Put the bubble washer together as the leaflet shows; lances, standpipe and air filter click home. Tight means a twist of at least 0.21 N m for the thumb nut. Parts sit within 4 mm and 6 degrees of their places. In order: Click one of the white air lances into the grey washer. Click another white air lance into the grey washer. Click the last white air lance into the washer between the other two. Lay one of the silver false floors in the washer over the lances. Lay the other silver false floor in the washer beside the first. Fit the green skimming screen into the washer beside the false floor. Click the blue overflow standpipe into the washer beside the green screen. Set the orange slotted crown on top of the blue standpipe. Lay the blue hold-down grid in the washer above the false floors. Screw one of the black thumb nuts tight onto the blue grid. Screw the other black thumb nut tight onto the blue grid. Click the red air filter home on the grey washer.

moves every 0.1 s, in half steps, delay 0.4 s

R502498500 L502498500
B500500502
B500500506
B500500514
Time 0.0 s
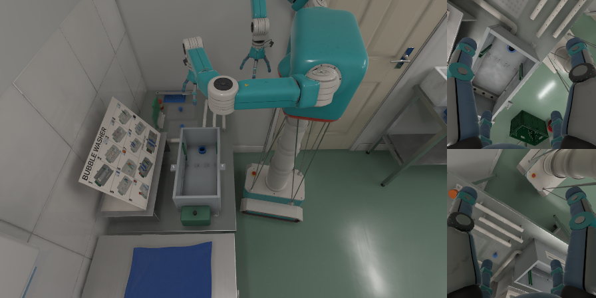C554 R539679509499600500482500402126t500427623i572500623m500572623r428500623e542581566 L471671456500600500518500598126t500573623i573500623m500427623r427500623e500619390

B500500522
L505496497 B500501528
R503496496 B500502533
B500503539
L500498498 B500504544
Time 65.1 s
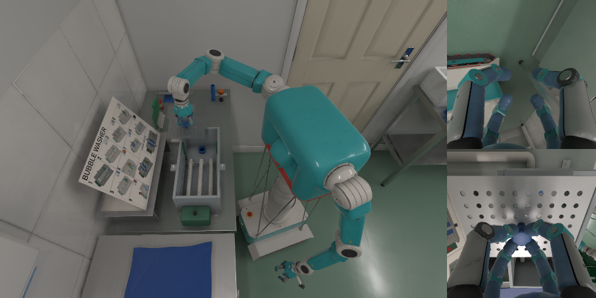C554 R455703435499600500571501430017t500486622i514500622m500516622r484500622e487662498 L578865302452588499471483406040t500527623i526500623m500474623r474500623e628751312

R524532439
R517528460
R509514481
R505502495
hold
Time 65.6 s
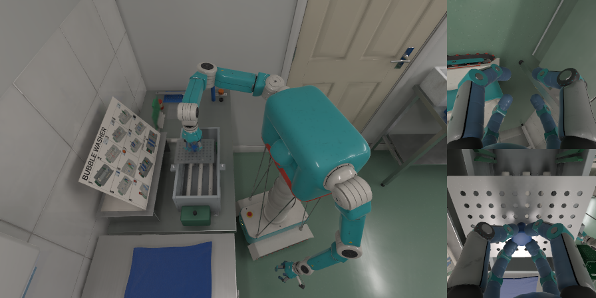C554 R466708404499600500571501429017t500486622i514500622m500516622r484500622e480664475 L578865302452588499471483406040t500527623i526500623m500474623r474500623e628751312

hold
hold
hold
hold
hold
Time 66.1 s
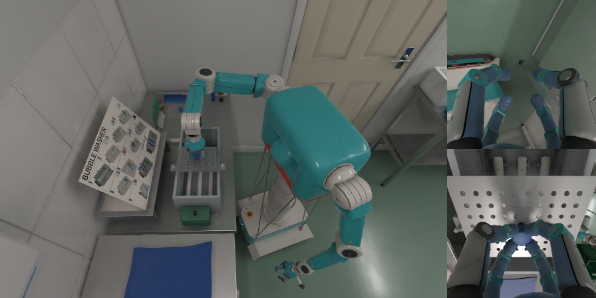C554 R468713399498600499571501430017t500486622i514500622m500516622r484500622e479666470 L578865302452588499471483406040t500527623i526500623m500474623r474500623e628751312

hold
R502502476
R500506449
R502508429
R500510425498502500500
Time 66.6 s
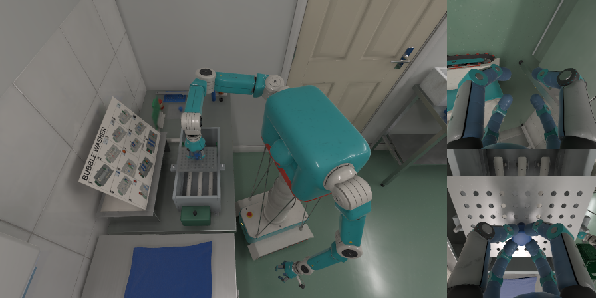C554 R468713399498600499571501430017t500486622i514500622m500516622r484500622e479666470 L578865302452588499471483406040t500527623i526500623m500474623r474500623e628751312

R501514431
R501518443t500528479i463500468m499460463r539500464
R503518460e508506465
R502518478e504504478
R501512492
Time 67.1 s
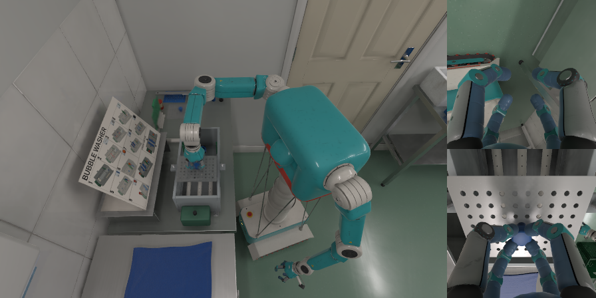C554 R468716386499600499571500429017t500486622i514500622m500516622r484500622e479668457 L577865302452588499471483406040t500527623i526500623m500474623r474500623e628751312

R502508498
R502506500
R502506500
hold
hold
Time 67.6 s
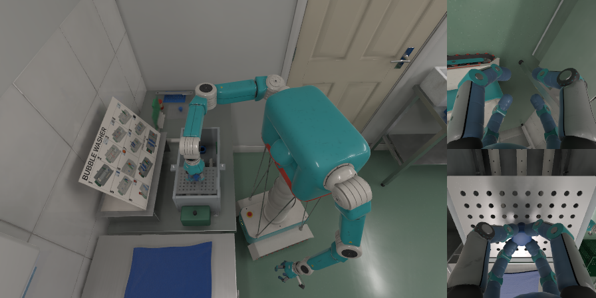C554 R468721376499600499570500429017t500486622i514500622m500516622r484500622e481671448 L577865302452588499471483406040t500527623i526500623m500474623r474500623e628751312

hold
R502514500
R502534500
R500548498
R501552496
